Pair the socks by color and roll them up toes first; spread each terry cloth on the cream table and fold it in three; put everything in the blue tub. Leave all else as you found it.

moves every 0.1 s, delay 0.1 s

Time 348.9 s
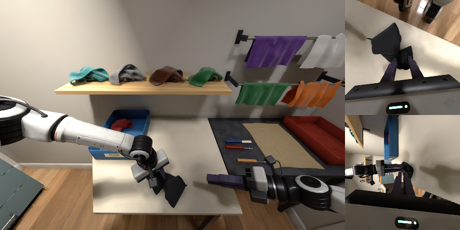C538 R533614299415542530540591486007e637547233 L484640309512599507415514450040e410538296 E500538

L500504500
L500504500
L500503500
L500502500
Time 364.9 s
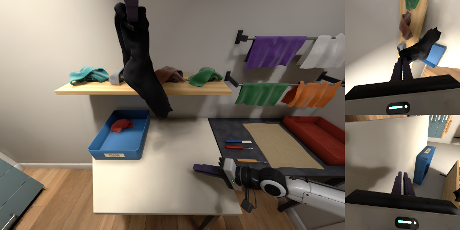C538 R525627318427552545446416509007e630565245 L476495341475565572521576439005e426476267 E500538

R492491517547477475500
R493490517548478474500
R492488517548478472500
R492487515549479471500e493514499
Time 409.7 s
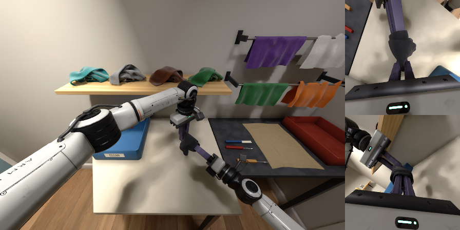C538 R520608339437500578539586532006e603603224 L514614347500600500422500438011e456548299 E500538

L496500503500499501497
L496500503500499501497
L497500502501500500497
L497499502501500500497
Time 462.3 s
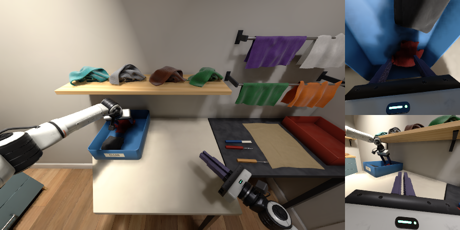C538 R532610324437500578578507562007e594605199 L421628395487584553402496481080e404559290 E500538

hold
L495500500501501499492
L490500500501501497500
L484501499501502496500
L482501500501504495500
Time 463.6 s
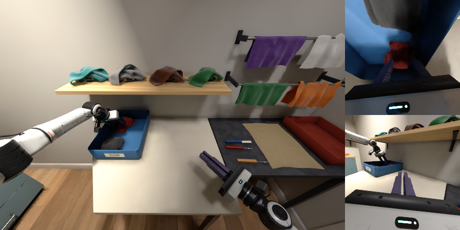C538 R532610324437500578578507562007e594605199 L410632397503583555401511490064e400562287 E500538

L499511507
L500509504
L500505502
hold
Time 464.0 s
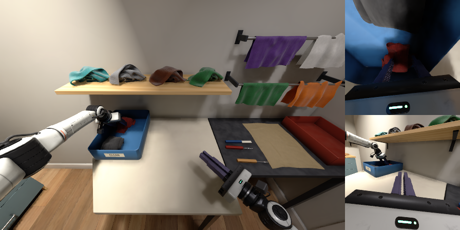C538 R532610324437500578578507562007e594605199 L410638400503583555401511490064e408564290 E500538

hold
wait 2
L500502501
L500503502
L500504503
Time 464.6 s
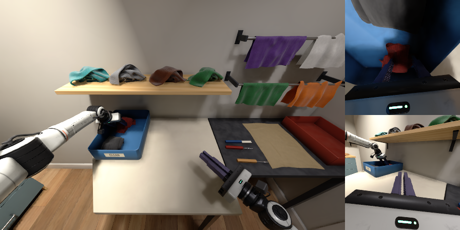C538 R532610324437500578578507562007e594605199 L409638401503583555401510490064e409564290 E500538

L501504502
L501505501500500500500
hold
hold
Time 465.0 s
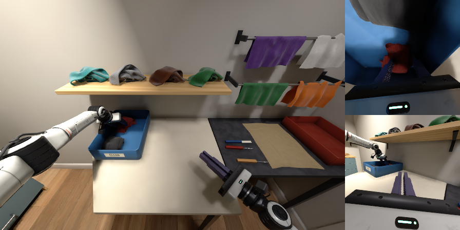C538 R532610324437500578578507562007e594605199 L409639402503583556401510490064e411564292 E500538

hold
hold
Le500490504
hold
hold
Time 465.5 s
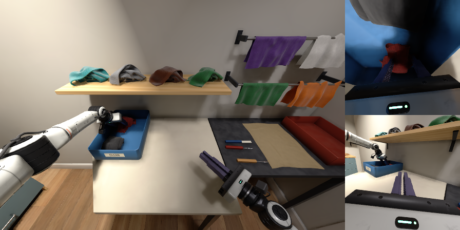C538 R532610324437500578578507562007e594605200 L410639402503583556401510490064e411562292 E500538

L499505499
hold
hold
hold
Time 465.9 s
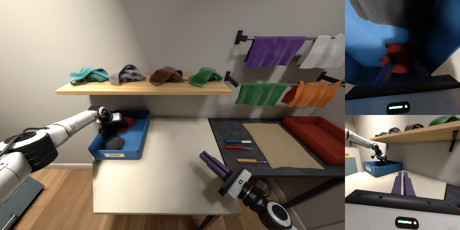C538 R532610324437500578578507562007e594605200 L410639402503583556401510490064e412561293 E500538

L500505498499500500497
hold
hold
hold
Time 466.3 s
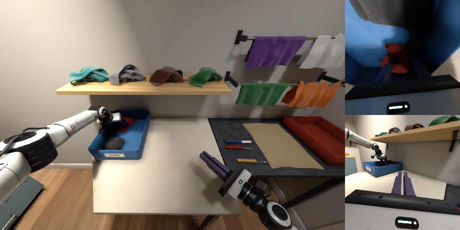C538 R532610324437500578578507562007e594605199 L410639402502583556401509490064e411561293 E500538

L500505498499500499497
hold
L501505498499500499497
hold
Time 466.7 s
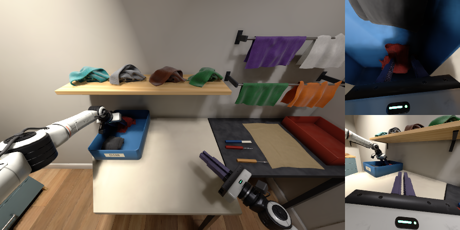C538 R532610324437500578578507562007e594605199 L409639402502583556401510490055e411561293 E500538

L501505498499500500497
hold
L500504498500500499497
hold
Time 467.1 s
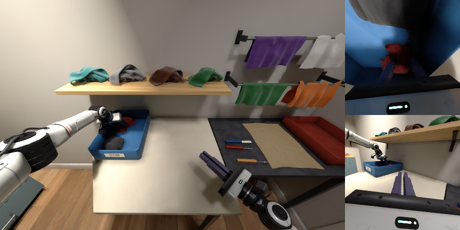C538 R532610324437500578578507562007e594605199 L410639402502583556401509490049e411561293 E500538

L500504498499500499497
hold
L501505499499500500497
hold
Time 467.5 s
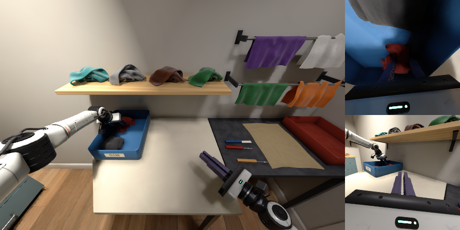C538 R532610324437500578578507562007e594605199 L409639402503583556401510490044e411561293 E500538

L501505499499500500497
hold
L501505499499500499497
hold
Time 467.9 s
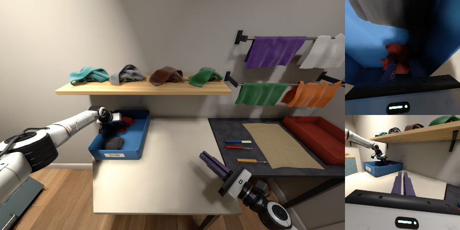C538 R532610324437500578578507562007e594605199 L409639402502583556401510490038e412561293 E500538

L501505498500500500497
hold
L500505498499500500497
hold
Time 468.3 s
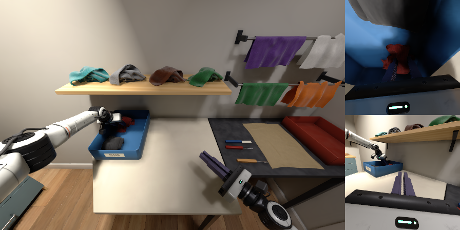C538 R532610324437500578578507562007e594605199 L410639402502582557401510490033e411561293 E500538

L500505499499500499497
hold
L501505498499500500497
hold
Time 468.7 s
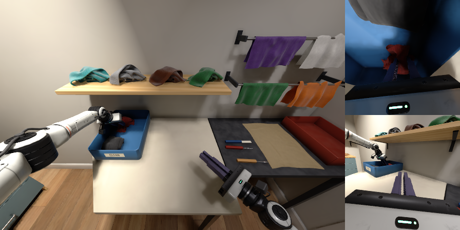C538 R532610324437500578578507562007e594605199 L410639402503583556401510490028e412561293 E500538

L500505498499500500497
hold
L500505499499500499497
hold
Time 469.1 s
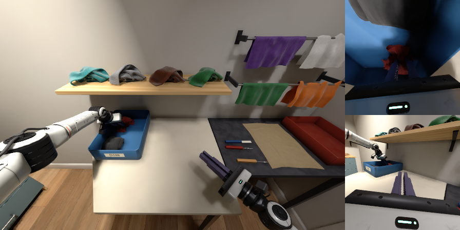C538 R532610324437500578578507562007e594605199 L410639402502583556401510490023e411561293 E500538

L500505498499500500497
hold
L500505498499500500497
hold
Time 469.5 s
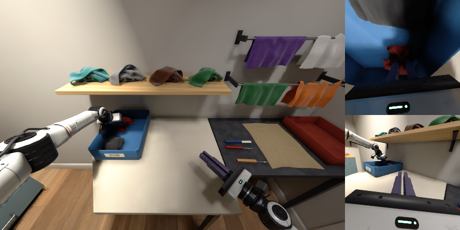C538 R532610324437500578578507562007e594605199 L410639402503583556401510490019e412561293 E500538

L500505499499500500497
hold
L501504498499500500497
hold
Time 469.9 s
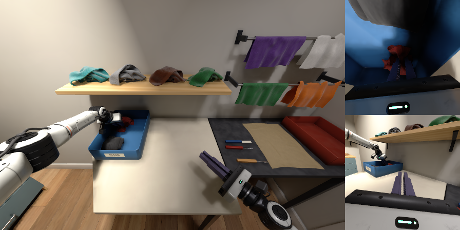C538 R532610324437500578578507562007e594605199 L410639402502583556401510490015e412561293 E500538

L500505499500500500497
hold
L500504498
hold
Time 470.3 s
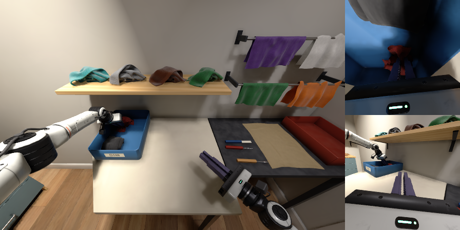C538 R532610324437500578578507562007e594605199 L410639402502582557401510490013e411561293 E500538

hold
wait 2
L500505499499500500495
hold
L500504498499500500495
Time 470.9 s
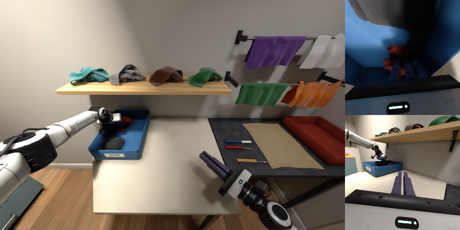C538 R532610324437500578578507562007e594605199 L410639402502582556401510490013e411561293 E500538

L500504498499500499496
hold
L500505499499500500500
hold
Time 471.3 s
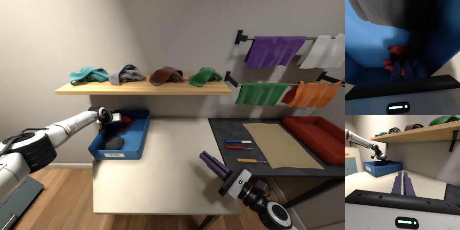C538 R532610324437500578578507562007e594605199 L410639402503583556401510490010e411561293 E500538

hold
hold
L500504498
L500504498499500500497
hold
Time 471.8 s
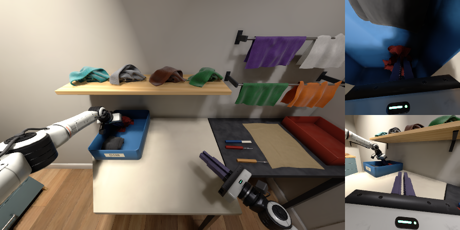C538 R532610324437500578578507562007e594605199 L410639402503583556401510490009e411561293 E500538

hold
hold
L500500498
L501495496498499500500
L501487494498498501500
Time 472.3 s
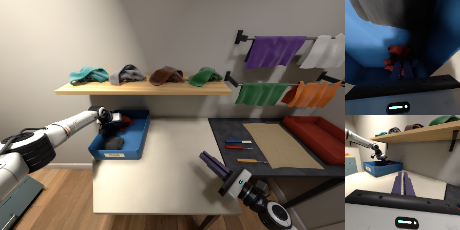C538 R532610324437500578578507562007e594605199 L410639402502583556401510489008e410561292 E500538

L502481492499498501500
L503479491499498501500
L504480490499497501500
L505481489500497501500
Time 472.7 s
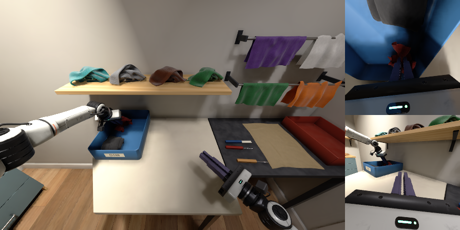C538 R532610324437500578578507562007e594605199 L411631398499584554401508486008e402555290 E500538

L506482489500497501500
L508482489499497501500
L510482489499497501500
L511483488499497501500
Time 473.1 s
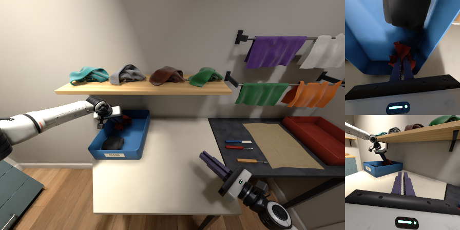C538 R532610324437500578578507562007e594605199 L414623393495584554402506481008e396549287 E500538

L511484488499497501500
L509488490
L508492493500499501497
L504496496500499501500
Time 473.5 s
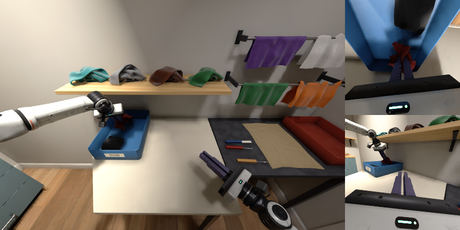C538 R532610324437500578578507562007e594605199 L418616388492584553403505478008e393545286 E500538

hold
hold
hold
hold
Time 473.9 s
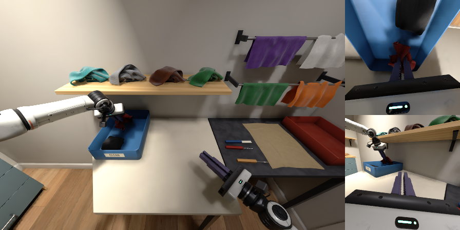C538 R532610324437500578578507562007e594605199 L419616388491584553403504477008e393544286 E500538

hold
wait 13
L503494495499498500500
L506488488498497500500
L509482481498497501500
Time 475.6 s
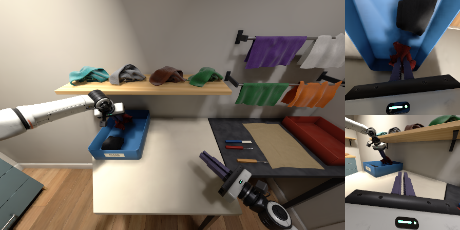C538 R532610324437500578578507562007e594605199 L420614386490585552403504476008e393543285 E500538

L513480477497496502500
L517481475496495501500e501484501
L519485475495495500500
L522488475494496499500
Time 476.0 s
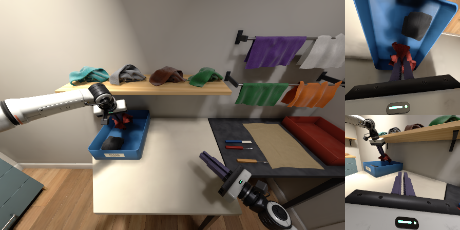C538 R532611324437500578578507562007e594605199 L426606376486587548405501469008e391538284 E500538

L525490475494497498500
L528490475494497498500
L530492476494496498500
L531494477494496498500
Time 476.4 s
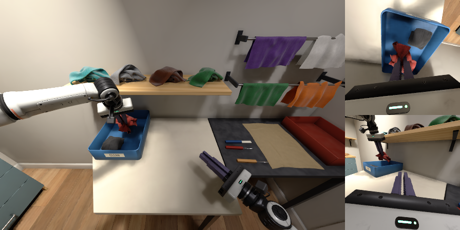C538 R532611324437500578578507562007e594605199 L438601365486591539406501465008e393534286 E500538

L531496477494496498500
L531498478494496497500
L531501479493497497500
L531503480493497497500
